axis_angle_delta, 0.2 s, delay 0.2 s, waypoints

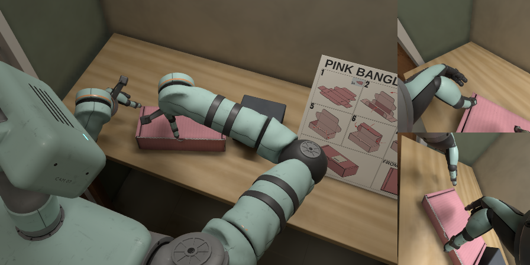R 466 11 898, -10 -8 -99, 78 61 -13, 60, tips 13 -10 103, 13 87 104, 5 37 64. L 488 143 888, 52 -43 -73, -36 -89 27, 40, tips 13 -13 105, 18 -66 105, 4 -66 105. Base. Camera -44 -327 1743, 49 26 -83, 40 -92 -5

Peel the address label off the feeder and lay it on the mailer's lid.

right position: 0.3 -3.4 0.1; rotation: 0.14 -0.86 -0.49 13.7; gripper: 3.7; thumb: 0.0 1.7 0.1; index: 0.0 -1.4 0.1; middle: 0.0 0.0 -0.1
left position: 0.0 0.0 0.0; rotation: 0.04 -0.30 -0.95 0.5; gripper: 4.0; thumb: 0.0 0.0 0.0; index: 0.0 -0.1 0.0
base: 0.0 0.0 0.0
